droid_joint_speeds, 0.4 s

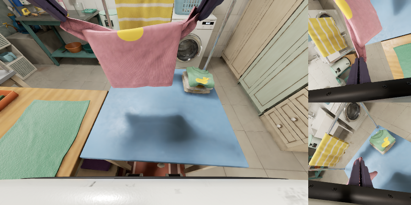R joints 153 36 -108 110 -75 76 134, 468 -118 1168, 67 6 -74, -65 -45 -62, 3. L joints 137 54 -88 116 -85 94 -46, 458 225 1168, 68 -1 -73, -70 31 -65, 3. Torso joints 266. Base. Head 0 52. Camera 145 0 1228, 61 0 -79, 0 -100 0

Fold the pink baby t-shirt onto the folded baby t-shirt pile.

[-0.14, -0.02, -0.08, -0.10, -0.15, -0.08, -0.07, 1.00, -0.17, -0.11, -0.07, -0.15, -0.18, -0.14, -0.04, 1.00, 0.000, 0.000, 0.000, 0.000, 0.00, 0.00]
